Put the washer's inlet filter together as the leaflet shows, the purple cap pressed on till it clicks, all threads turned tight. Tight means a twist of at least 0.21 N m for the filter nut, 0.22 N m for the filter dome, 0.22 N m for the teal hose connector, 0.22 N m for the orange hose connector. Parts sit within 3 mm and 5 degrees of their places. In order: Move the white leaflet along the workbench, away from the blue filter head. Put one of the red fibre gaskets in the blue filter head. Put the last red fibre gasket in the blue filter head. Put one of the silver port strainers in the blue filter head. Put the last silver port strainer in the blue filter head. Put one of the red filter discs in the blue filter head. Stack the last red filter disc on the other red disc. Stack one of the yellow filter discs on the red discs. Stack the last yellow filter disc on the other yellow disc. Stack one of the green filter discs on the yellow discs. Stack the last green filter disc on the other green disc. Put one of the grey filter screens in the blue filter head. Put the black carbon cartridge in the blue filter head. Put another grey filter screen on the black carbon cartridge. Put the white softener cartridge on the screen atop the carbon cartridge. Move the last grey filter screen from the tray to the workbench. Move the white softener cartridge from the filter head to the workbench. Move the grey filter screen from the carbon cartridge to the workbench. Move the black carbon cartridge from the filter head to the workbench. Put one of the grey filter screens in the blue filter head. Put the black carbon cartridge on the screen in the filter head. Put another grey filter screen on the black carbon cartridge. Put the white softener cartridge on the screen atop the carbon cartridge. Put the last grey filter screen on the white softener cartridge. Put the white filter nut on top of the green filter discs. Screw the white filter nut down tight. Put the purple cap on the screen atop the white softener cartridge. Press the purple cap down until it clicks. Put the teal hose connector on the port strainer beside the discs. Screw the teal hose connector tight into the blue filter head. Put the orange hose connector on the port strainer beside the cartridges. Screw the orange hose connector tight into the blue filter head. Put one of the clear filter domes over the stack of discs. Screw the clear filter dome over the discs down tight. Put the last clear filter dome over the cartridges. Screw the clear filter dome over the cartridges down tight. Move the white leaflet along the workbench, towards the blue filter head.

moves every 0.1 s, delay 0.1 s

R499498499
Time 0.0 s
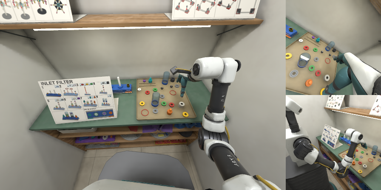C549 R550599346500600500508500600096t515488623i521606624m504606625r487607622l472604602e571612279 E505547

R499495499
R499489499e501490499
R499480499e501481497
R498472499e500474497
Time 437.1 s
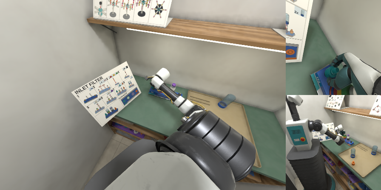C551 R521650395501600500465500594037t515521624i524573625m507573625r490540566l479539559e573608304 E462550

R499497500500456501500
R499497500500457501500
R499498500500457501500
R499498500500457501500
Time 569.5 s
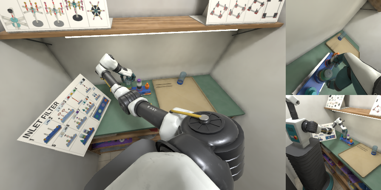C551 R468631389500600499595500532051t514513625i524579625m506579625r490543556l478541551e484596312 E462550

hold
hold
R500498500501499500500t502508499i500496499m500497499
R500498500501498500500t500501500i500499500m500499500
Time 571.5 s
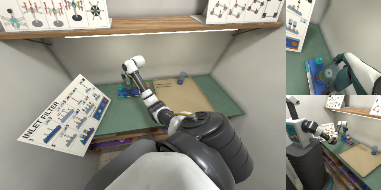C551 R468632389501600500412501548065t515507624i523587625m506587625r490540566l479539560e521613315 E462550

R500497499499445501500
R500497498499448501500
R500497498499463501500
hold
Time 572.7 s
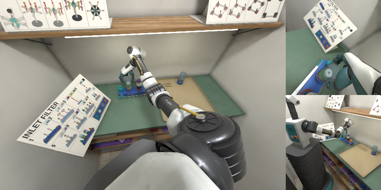C551 R468631389500600500405500470054t515512624i524581626m506581625r490540566l479539560e515598326 E462550

Rt500499500i501500500m500498500
Rt500504500i500499500
Rt500510499i499496499m500497499r500500498l500500498
Rt501514498i499494499m500495498r500500497l501500497
Ri499494499m500494498r500500497
R500498498500508500500t501513499i500492500m500492499r500500497l501501497
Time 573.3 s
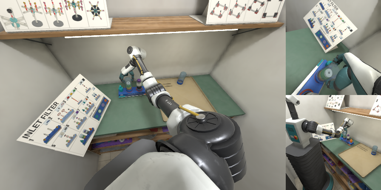C551 R468631389500600500405500470051t515514624i524580625m506580625r490540564l479539558e515598326 E462550

R500498498500527500500r500500497
R500499498500545499500r500500497l500500498
R501499498500554500500i499493499r500500497l500500498
R500499498501557500500
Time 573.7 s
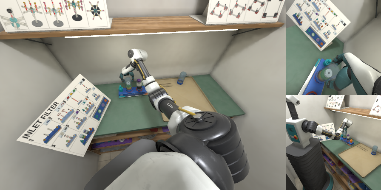C551 R468631389501600500401501510051t515513625i524579626m507579625r490540560l479540554e522610319 E462550

R500499498501558500500t502514498r500501498l500501498
R499499499500558500500
R499499499500558500500
R499499499500558499500r499501499l500501499
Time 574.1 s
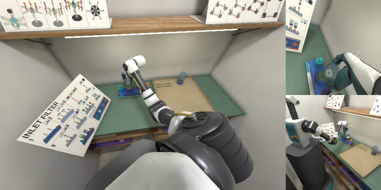C551 R468631389500600500429500570051t515513624i524579625m507579625r491540558l479541552e518618310 E462550

R499498498500558499500
R499498499500558499500
R499498499500559498500r500501499
R499498499500558498500
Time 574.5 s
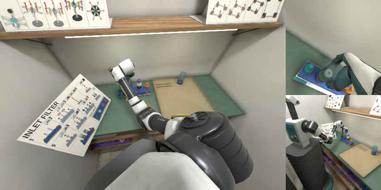C551 R468631389499600499509501600051t515512624i524578625m507578625r490541557l478542552e498617302 E462550

R498498499500557499500
R498498499500556499500
R499498499500555499500t505515499i499495500m500495499r500501499l500500499
R499497499500550499500
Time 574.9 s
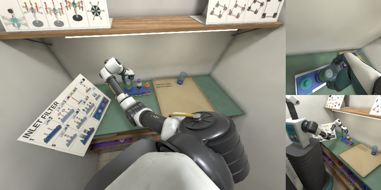C551 R468631389499600500576501565051t513513624i524578625m506578625r490542556l478542551e487604308 E462550

R499497499500534499500
hold
hold
hold
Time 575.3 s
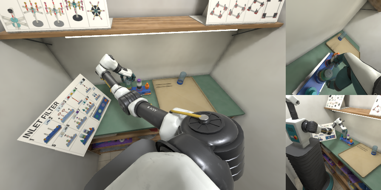C551 R468631389500600500595500532051t514514624i523579626m506579625r490543556l478542551e483596312 E462550

Rt504511499
R500498500500498500500t501504500i500498500m500498500
R500498500500495500500t500499500i500501500m500501500
R500499500500490500500t500497500i500503500m500503500
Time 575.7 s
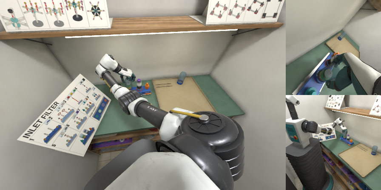C551 R468631389500600500594500533052t514512625i523579626m506580626r490543556l478542551e484597312 E462550

R499499500499475500500t500496500i500505500m500505500
R500499498499459500500t501495500i500506500m500506500r500499502l500499501
R500498497500449500500r500498506l501498505
R501498497501445500500t501498500r500499504l501499504
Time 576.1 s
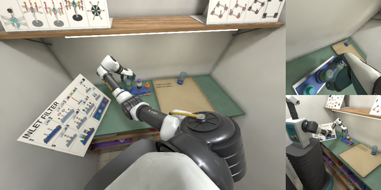C551 R468632389500600499580501560061t514508625i523584626m506584626r490542556l478541551e487604307 E462550

R500498498501444500500r500499507l501499506
R500498499500443500500t500501500
R500498499500444500500r500499504l500499504
R500498499500444500500r500500502l500500502
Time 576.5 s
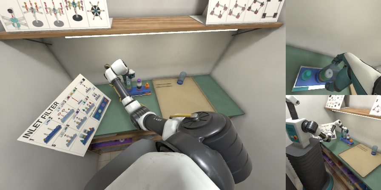C551 R468632389500600499517501598065t515507625i523586626m506586626r490540564l479539557e498617301 E462550

R500498499500444501500
R500497499500443501500
R500498498500444501500
R499498498500444501500
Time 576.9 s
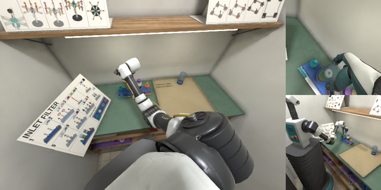C551 R468632389501600500437500578064t515507625i523586626m506587626r490540566l479539559e517618309 E462550

R500498499499443501500
R500498499499444500500
R500497499499445501500
R500497498499447501500
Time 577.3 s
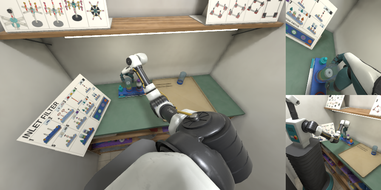C551 R467632389501600501401501513064t515507625i523586626m506587626r490540566l479539559e520607321 E462550

R500496498499463501500
R500497498500482501500
hold
R501498498
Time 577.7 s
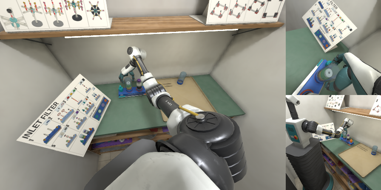C551 R468631389500600500404500471064t515507625i523586626m506587626r490540566l479539559e516599326 E462550

hold
Rt500504500i500496500m500495500
hold
Rt500504500m500495500
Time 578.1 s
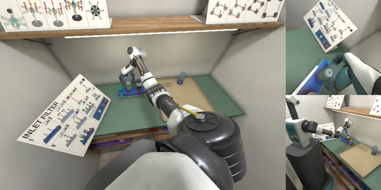C551 R468631389499600500404500470063t515508625i523585626m506586626r490540566l479539559e515599326 E462550

Rt500504500i500496500m500495500
Rt500504500i500496500m500495500
Rt500504500i500495500m500499500
Rt500502499i500499499m500498499
Rt501507499i500497499m500496498r500500498l500500498
